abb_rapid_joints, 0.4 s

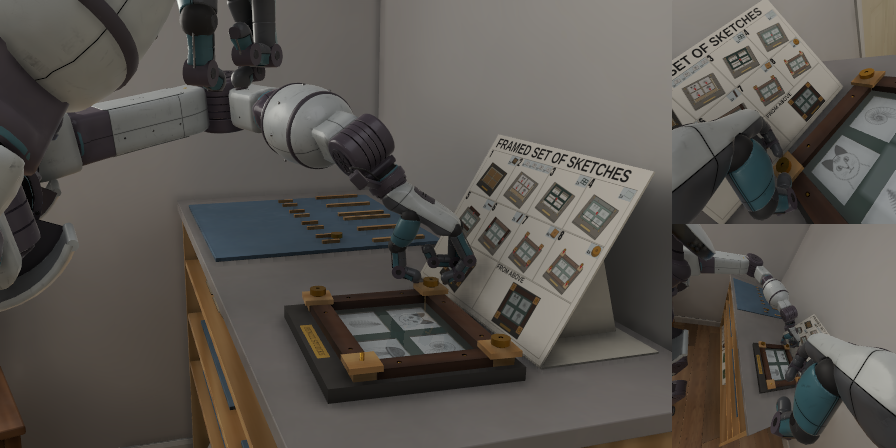R joints 140 98 -44 120 132 -103 -4, 342 -444 384, 0 0 -100, 71 71 0, 16, tips 24 32 133, 26 84 135, 8 55 93. L joints 136 25 -99 105 66 -61 61, 753 -117 46, 1 -1 -100, -88 47 -1, 16, tips 24 -32 133, 25 -84 135, 9 -54 93. Torso joints 281. Base. Camera 167 -1109 427, 38 89 -24, 92 -39 0
T_ROB_R: MoveAbsJ [140.2,98.0,-44.2,119.8,132.0,-103.1,-3.6], vmax, fine, tool0;
T_ROB_R: g_MoveTo 16.2;
T_ROB_R: Set_thumb [24.1,32.4,132.8];
T_ROB_R: Set_index [25.6,83.5,134.7];
T_ROB_R: Set_middle [8.5,54.6,92.8];
T_ROB_L: MoveAbsJ [136.3,25.1,-98.7,105.2,65.5,-61.5,61.2], vmax, fine, tool0;
T_ROB_L: g_MoveTo 16.2;
T_ROB_L: Set_thumb [24.1,-32.5,133.3];
T_ROB_L: Set_index [25.4,-84.1,135.2];
T_ROB_L: Set_middle [8.9,-54.0,93.1];
Set_torso [281.3];
Set_base [0.0,0.0,0.0];

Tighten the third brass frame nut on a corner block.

T_ROB_R: MoveAbsJ [140.1,98.2,-44.4,119.9,132.0,-102.9,-3.8], vmax, fine, tool0;
T_ROB_R: g_MoveTo 16.4;
T_ROB_R: Set_thumb [24.1,32.2,132.8];
T_ROB_L: MoveAbsJ [138.0,15.0,-100.1,102.2,63.2,-90.0,104.9], vmax, fine, tool0;
T_ROB_L: g_MoveTo 16.3;
T_ROB_L: Set_thumb [24.0,-32.4,133.3];
T_ROB_L: Set_index [25.0,-84.0,135.2];
T_ROB_L: Set_middle [8.9,-54.0,93.2];
Set_torso [282.6];
Set_base [-0.1,-0.1,0.0];
